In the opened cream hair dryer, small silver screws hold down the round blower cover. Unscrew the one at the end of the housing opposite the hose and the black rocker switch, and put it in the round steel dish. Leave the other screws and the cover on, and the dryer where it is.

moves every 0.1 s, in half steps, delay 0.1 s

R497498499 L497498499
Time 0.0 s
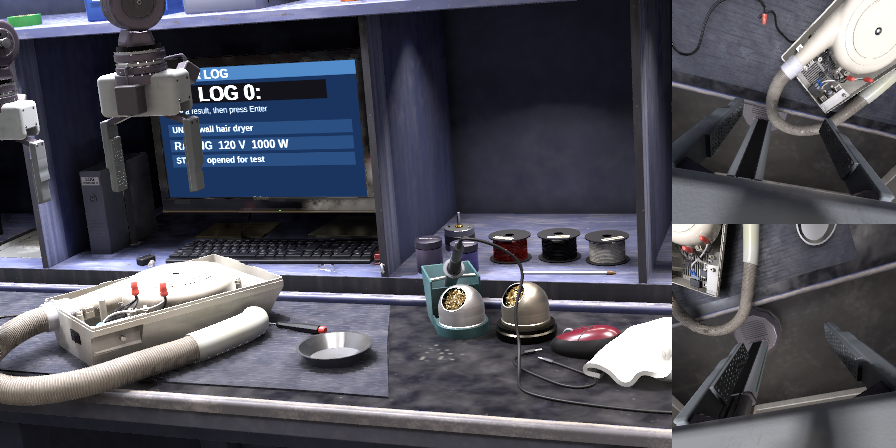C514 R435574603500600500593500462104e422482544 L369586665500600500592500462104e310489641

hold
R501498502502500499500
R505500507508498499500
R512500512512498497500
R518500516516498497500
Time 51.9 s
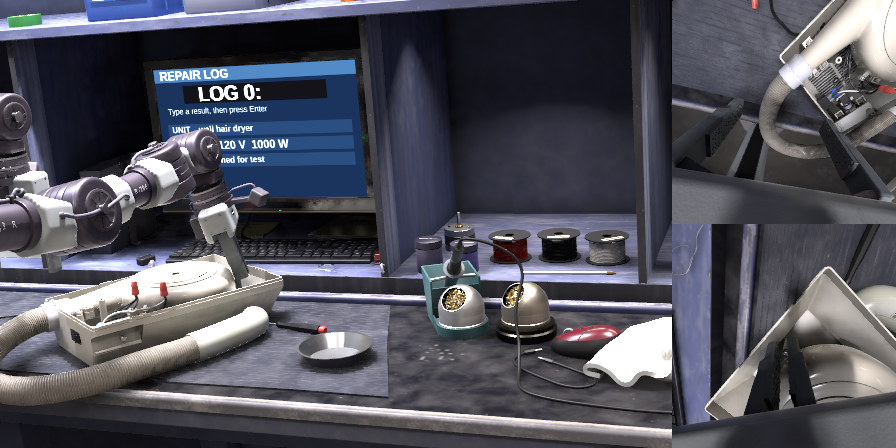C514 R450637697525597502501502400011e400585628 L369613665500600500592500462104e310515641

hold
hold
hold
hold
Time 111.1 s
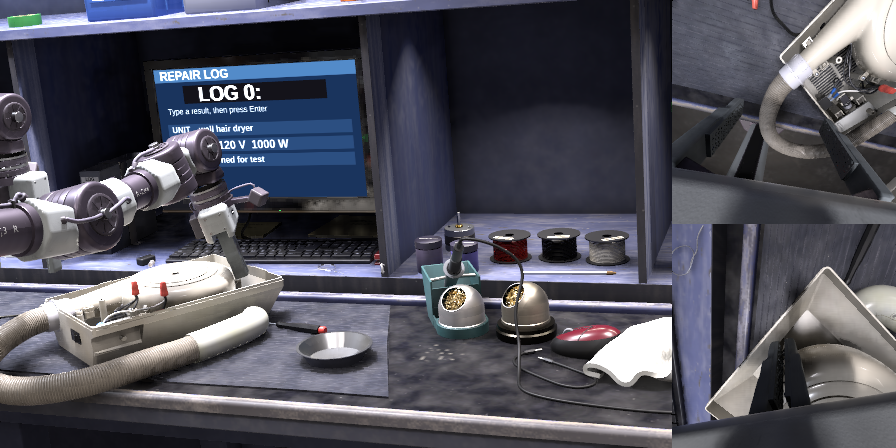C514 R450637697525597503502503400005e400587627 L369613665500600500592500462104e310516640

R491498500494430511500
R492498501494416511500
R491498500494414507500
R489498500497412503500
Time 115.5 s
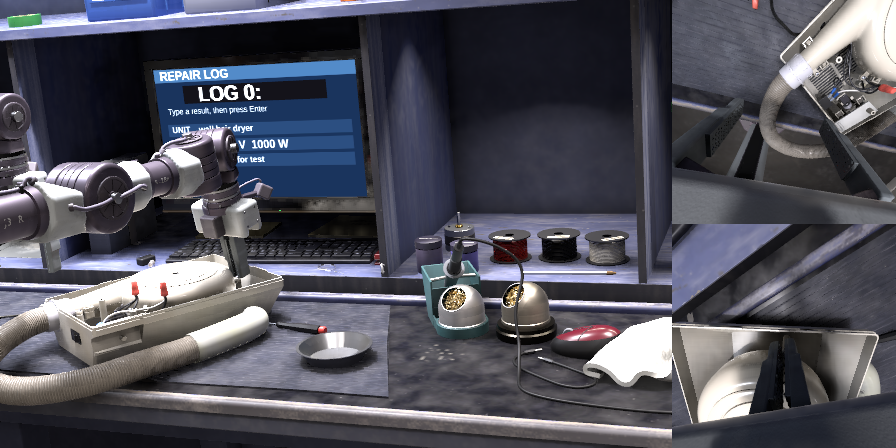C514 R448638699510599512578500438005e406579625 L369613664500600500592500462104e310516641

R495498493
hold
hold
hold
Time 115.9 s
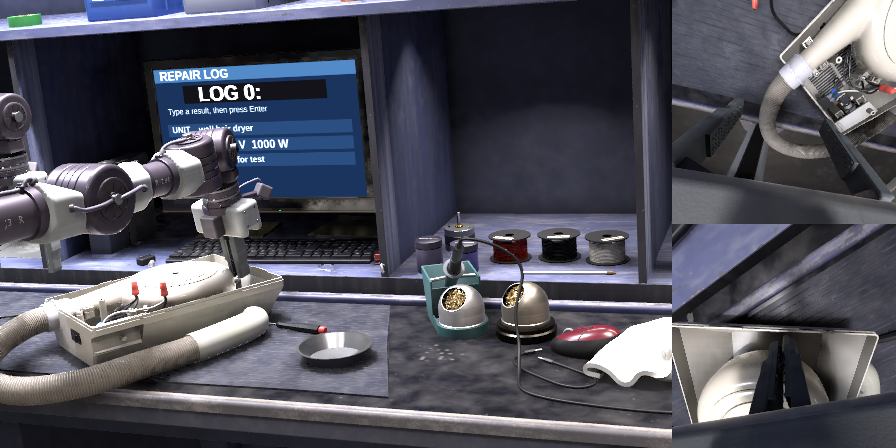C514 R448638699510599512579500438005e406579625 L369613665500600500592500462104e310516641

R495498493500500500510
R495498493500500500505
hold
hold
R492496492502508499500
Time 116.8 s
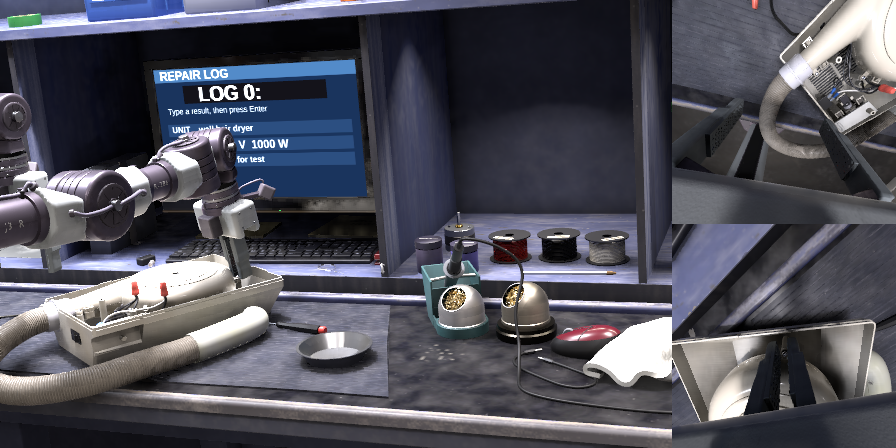C514 R449637698514599511562500422011e405582625 L369613664500600500592500462104e310516641

R496496486506584489500
R496496486506578489500
R496494491505548491500
R499496492500520496500
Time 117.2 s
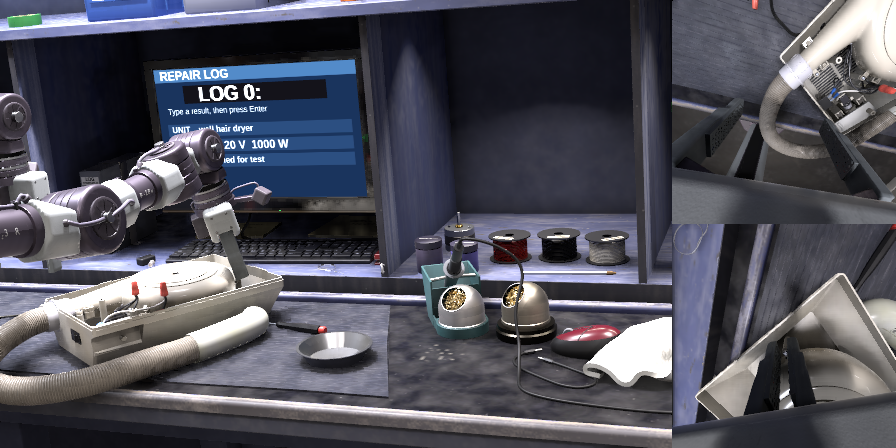C514 R449637697523597504510502401011e401587627 L369613665500600500592500462104e310516641

R497498493
hold
hold
hold
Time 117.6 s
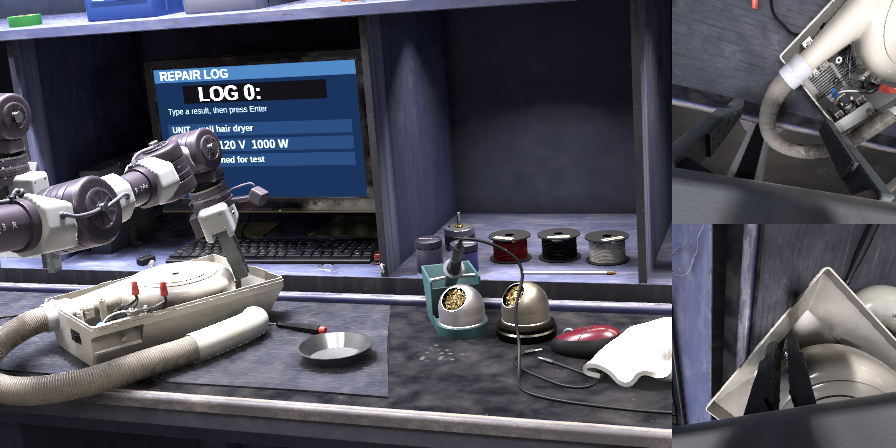C514 R450637697525597502501502400011e400585628 L369613665500600500592500462104e310516640

R493496494502498499489
hold
R497498493500500500500
R497498493
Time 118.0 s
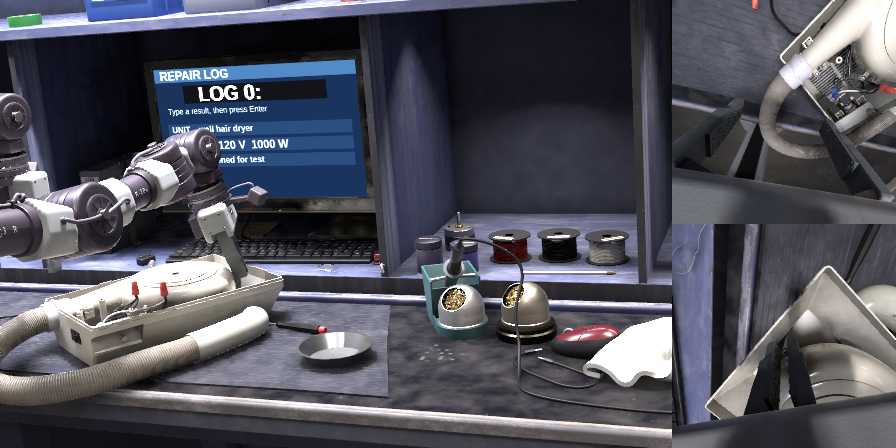C514 R449637697525597503502503400011e400587627 L369613665500600500592500462104e310516640

hold
hold
hold
hold
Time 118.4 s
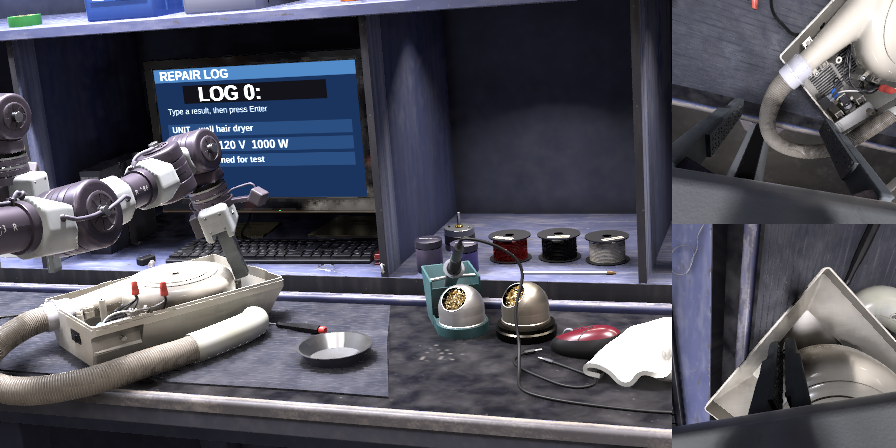C514 R450637697525597502501502400006e400586628 L369613665500600500592500462104e310516640

hold
hold
R494496496500492500500
R493496499498464505500
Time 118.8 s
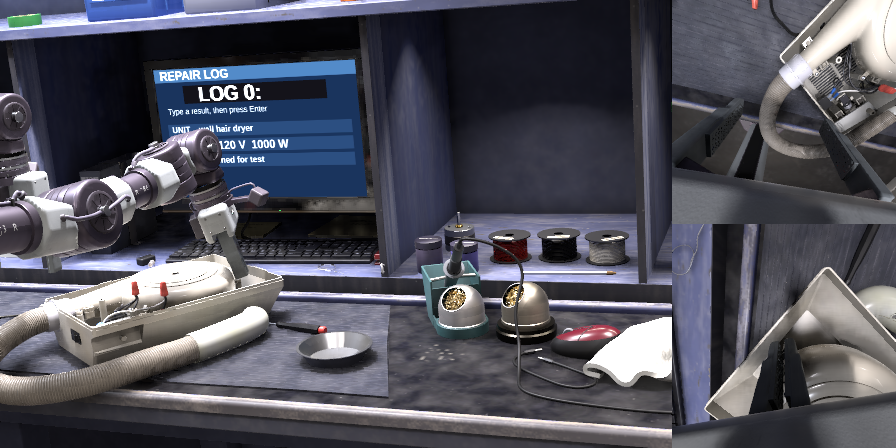C514 R450637697525597502502502400005e400586628 L369613665500600500592500462104e310516640

R491498500496434511500
R492498501494418511500
R491498500494416507500
R489498500495414504500
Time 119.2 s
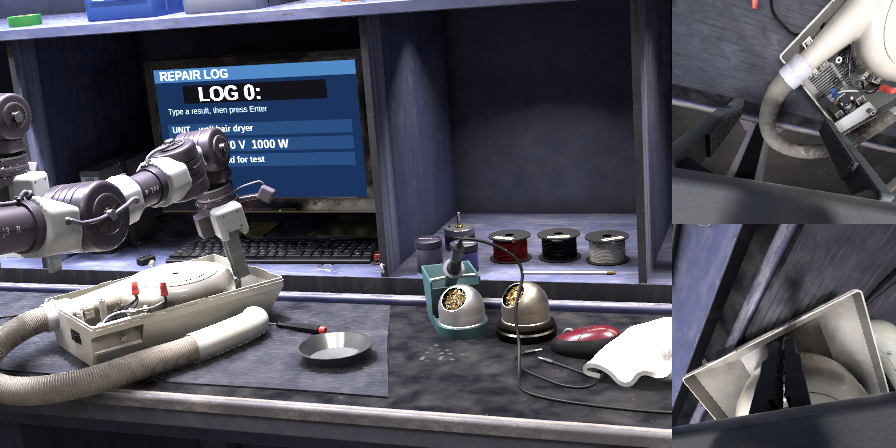C514 R449637698517598508544500410005e403586626 L369613664500600500592500462104e310516641

R488498498497420503500
R492496497499450503500
R493496494500480500500
hold
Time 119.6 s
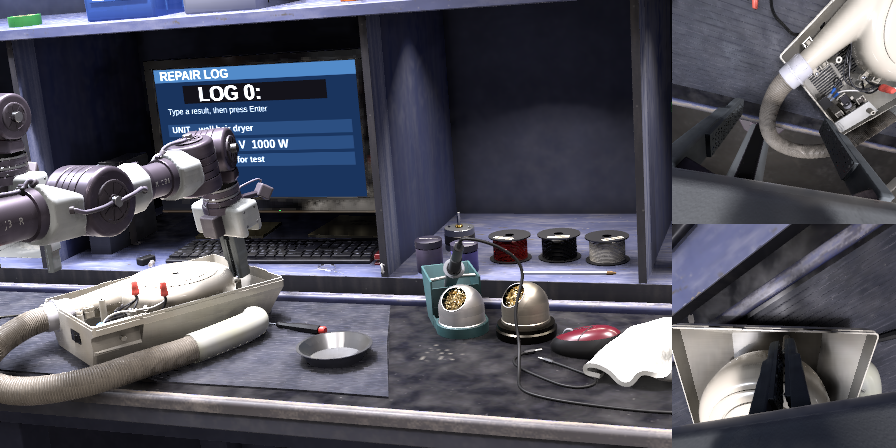C514 R448637699510599513578500438005e406580625 L369613664500600500592500462104e310516641

hold
R495496493500500500510
R495496493500500500505
hold
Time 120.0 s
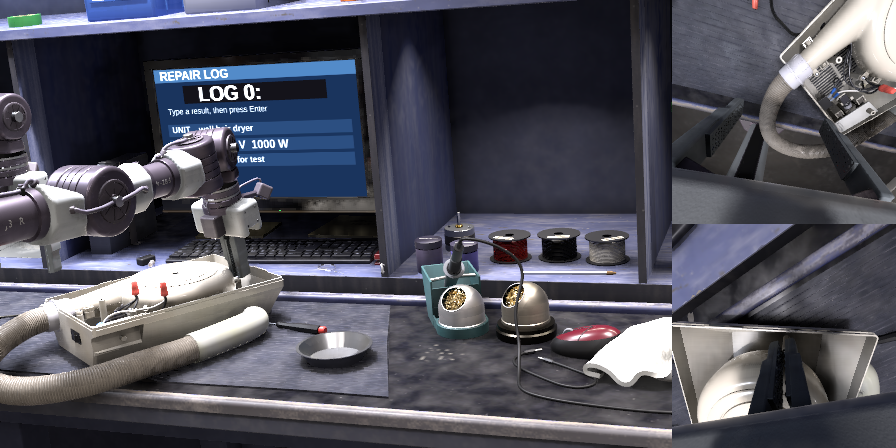C514 R448637699510599513579500439009e406580625 L369613665500600500592500462104e310516641

hold
hold
R494498492502522499500
R495498489501554497500
R497498488503576497500
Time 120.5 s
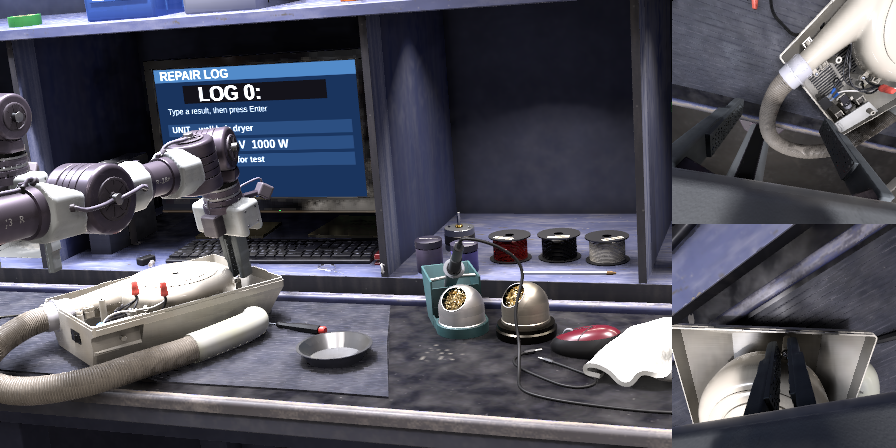C514 R449637699511599512576500435011e406580625 L369613665500600500592500462104e310516641

R497496488504584494500
R498498486505584491500
R498496486508586488500
R497496488506564489500
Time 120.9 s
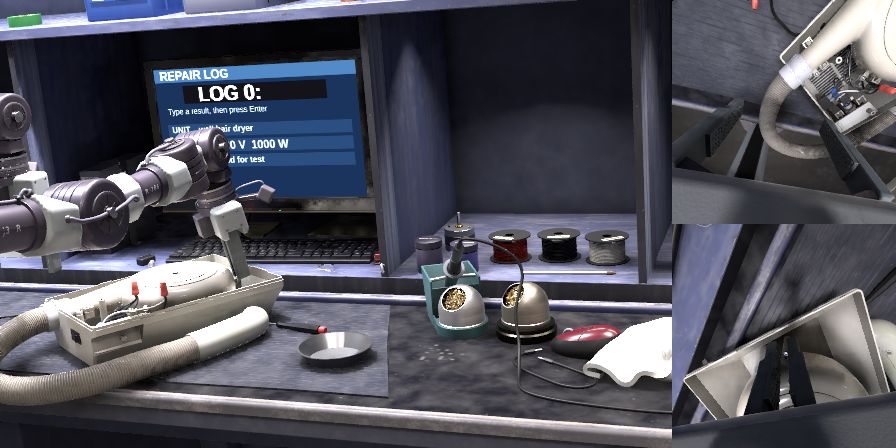C514 R449637698519598507530501405011e402586626 L369613665500600500592500462104e310516641

R496496491503532492500
R497496493
hold
hold
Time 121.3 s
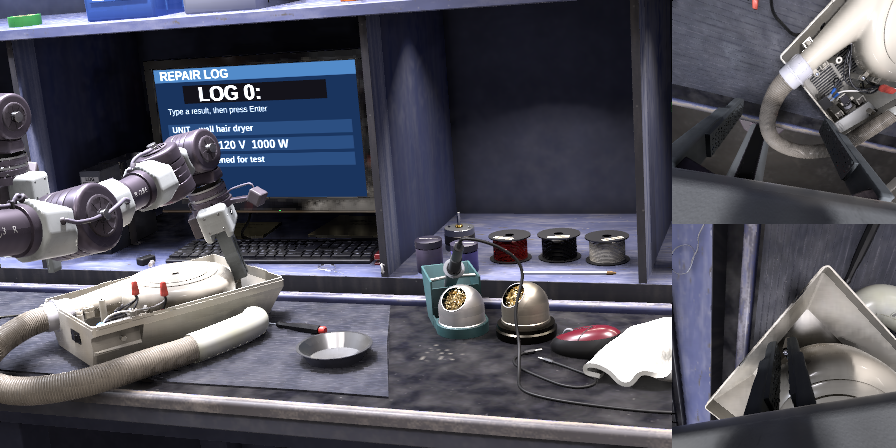C514 R449637697526597503501503400011e400588627 L369613665500600500592500462104e310516640

R495496493500500500489
hold
hold
hold
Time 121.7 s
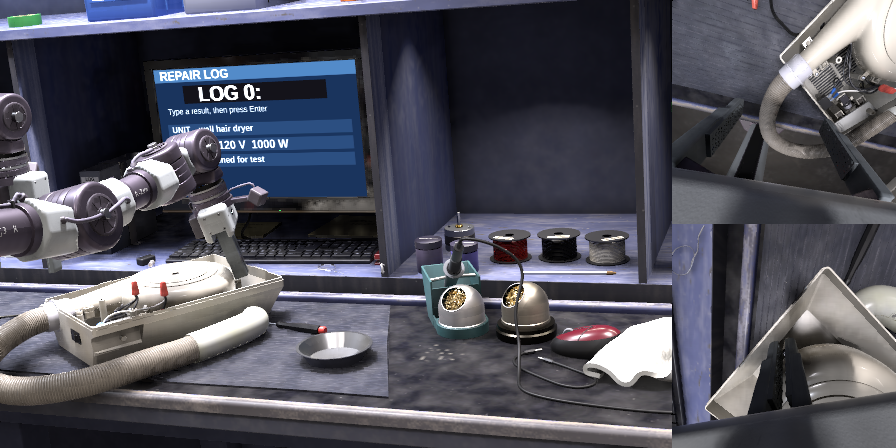C514 R450637697526597503501502400006e400587627 L369613665500600500592500462104e310516640

hold
hold
hold
hold
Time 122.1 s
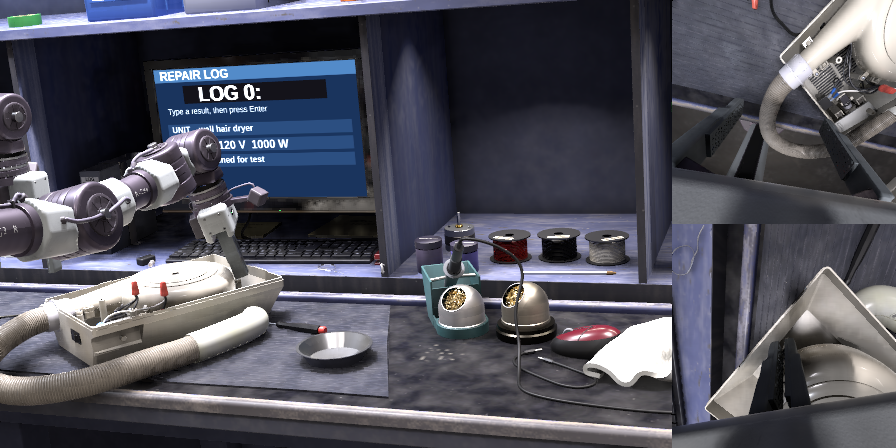C514 R450637697526597503501502400005e400587627 L369613665500600500592500462104e310516641

R492498497498466505500
R491498500494434511500
R492498501494416511500
R491498500494414507500
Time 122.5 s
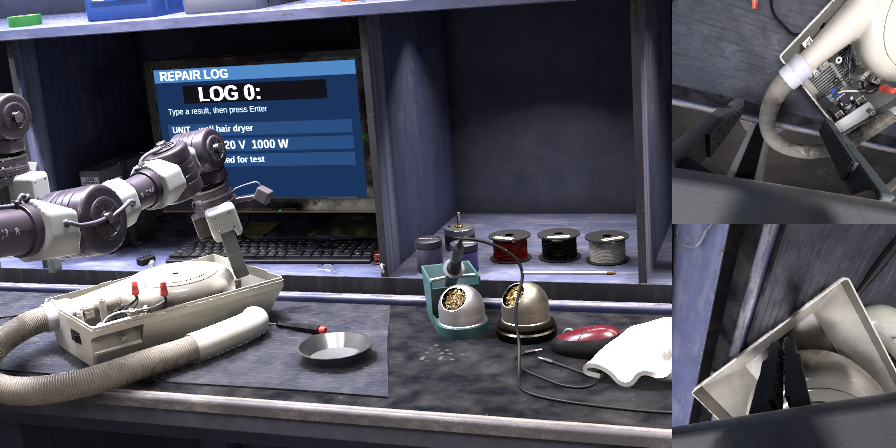C514 R449637697521598506522501402005e401587626 L369613665500600500592500462104e310516640

R489498500495412504500e523456492
R488498498495418504500e519444494
R490498498499446503500e513456499
Re503478503
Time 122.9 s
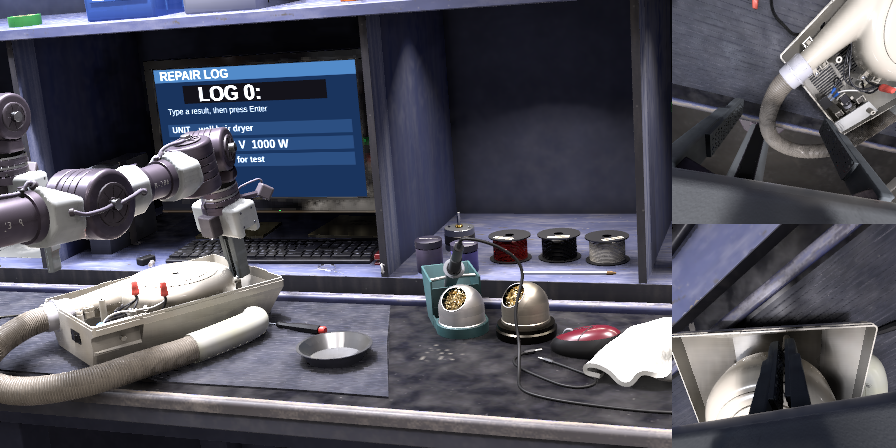C514 R448637699512599512572500430005e406581625 L369613664500600500592500462104e310516641

hold
hold
R495498493500500500510
R495498493500500500505
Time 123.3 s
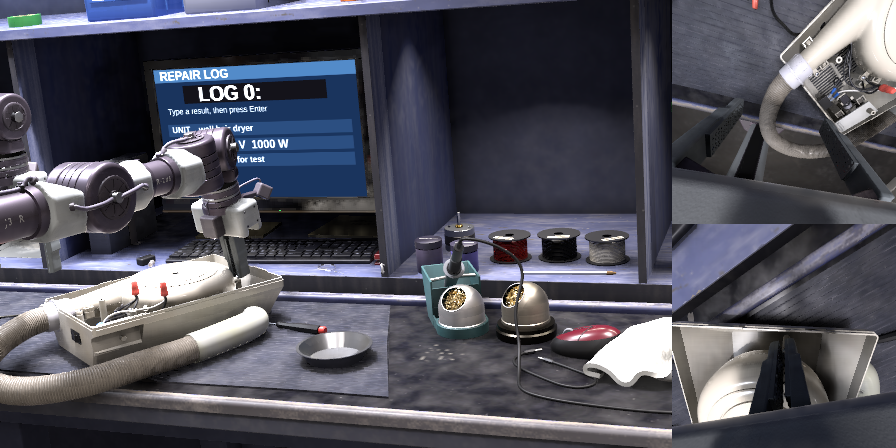C514 R448637699510599513579500438005e406579625 L369613664500600500592500462104e310516641

hold
hold
R492496492502506499500
R496496491501534497500
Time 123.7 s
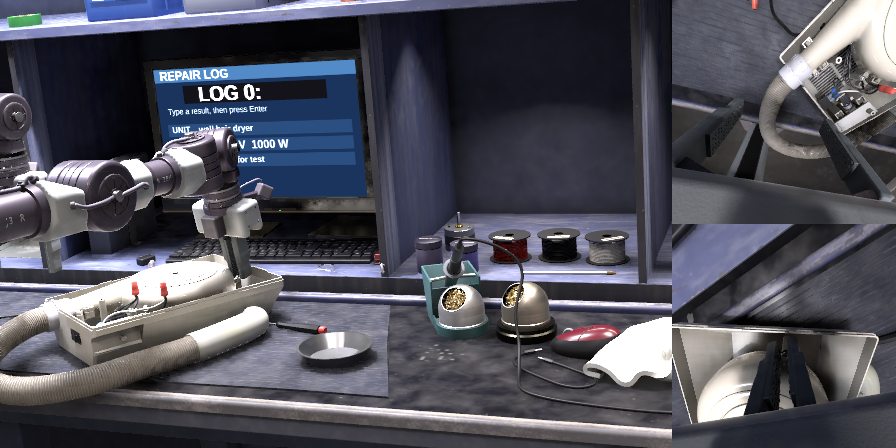C514 R448638699510599513579500438011e406578625 L369613665500600500592500462104e310516640

R499496487501564497500
R497496488503580497500
R497496488506584493500
R496498486506586489500
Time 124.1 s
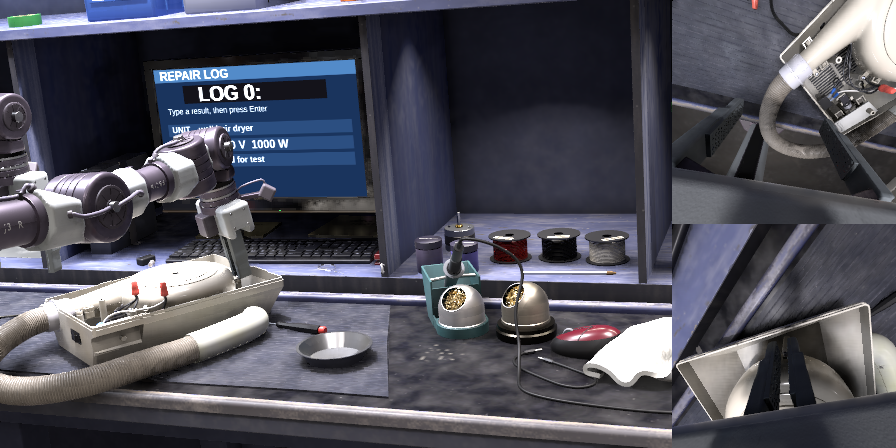C514 R449637698516598509546500411011e404582626 L369613665500600500592500462104e310516640

R498496486508580488500
R495496489505552491500
hold
R497498493499504498500
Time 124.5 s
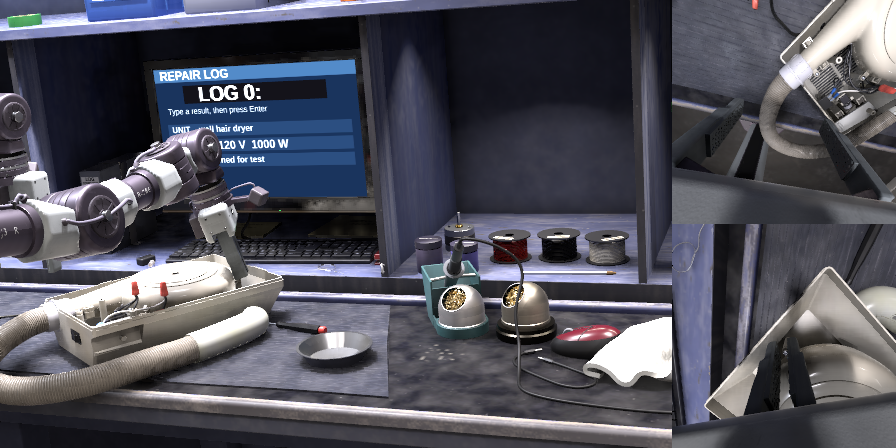C514 R449637697525597503502503400011e401588627 L369613665500600500592500462104e310516640

R497498493
hold
hold
R494496496500500500489
hold
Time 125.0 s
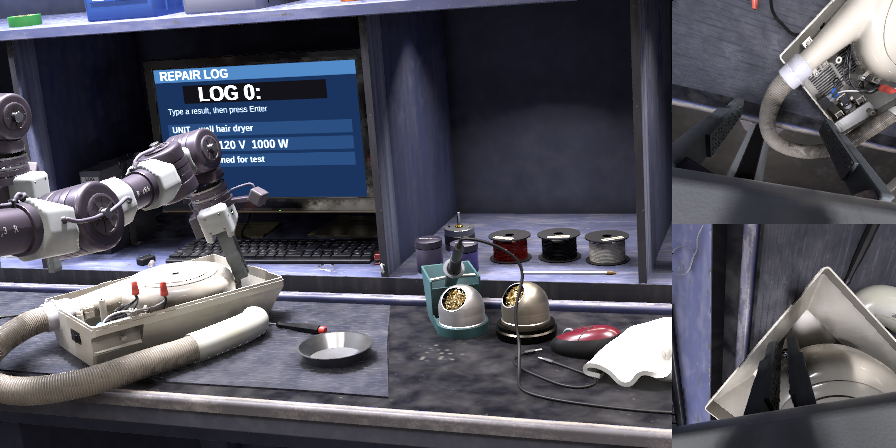C514 R450637697525597503501502400011e400587627 L369613665500600500592500462104e310516640

hold
hold
hold
R495496493
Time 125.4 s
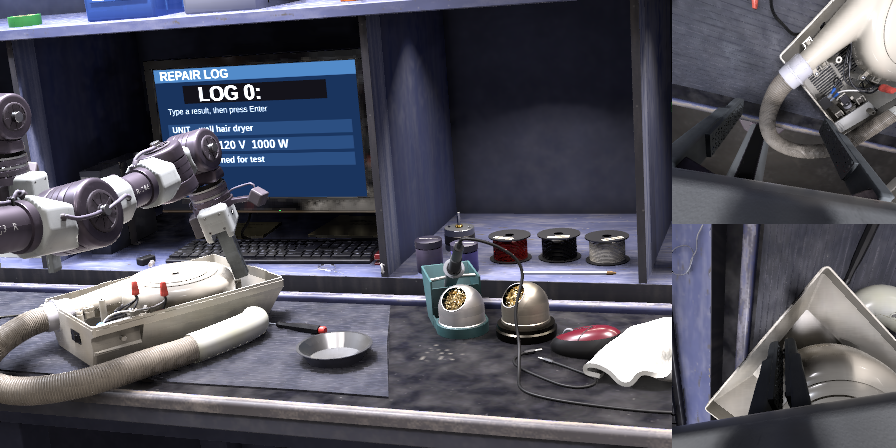C514 R450637697525597502501502400006e400586627 L369613664500600500592500462104e310516640

R496496495500494500500
R495496498498466505500
R491498500495436509500
R492498501496418511500
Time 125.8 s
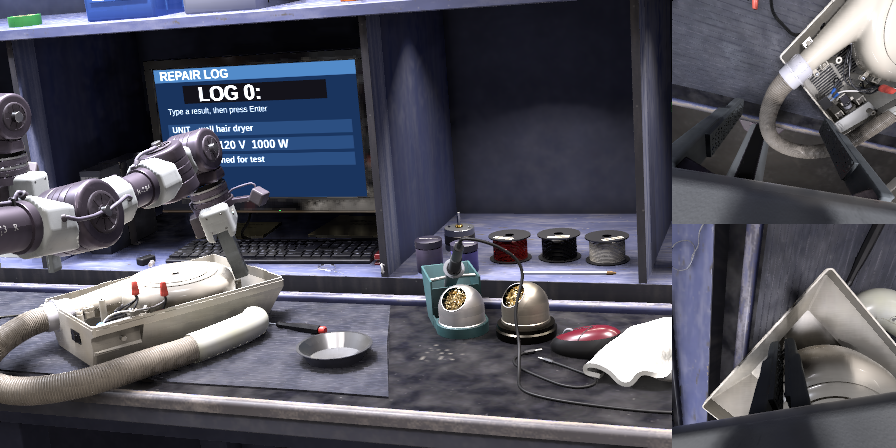C514 R449637697525597503504502400005e401586627 L369613665500600500592500462104e310516641

R491498500495414509500
R489498500495414504500
R491498500496418502500
R490496498498446501500
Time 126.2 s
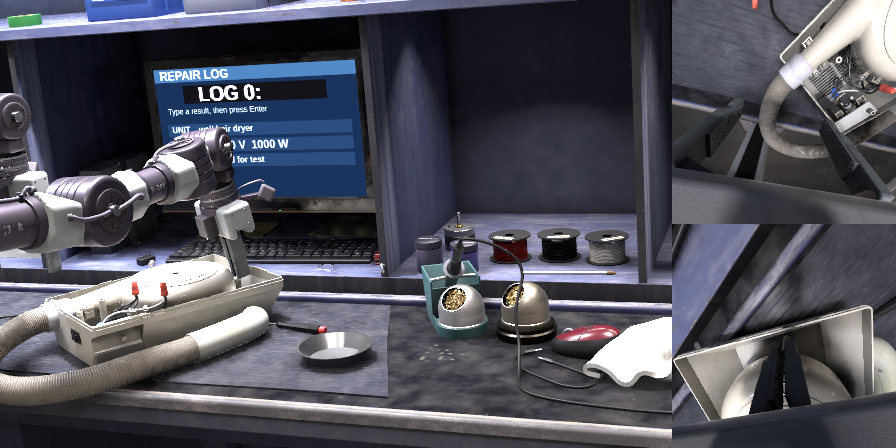C514 R449637698514598511562500421005e405583625 L369613664500600500592500462104e310516641

hold
R495496493500494500500
hold
hold
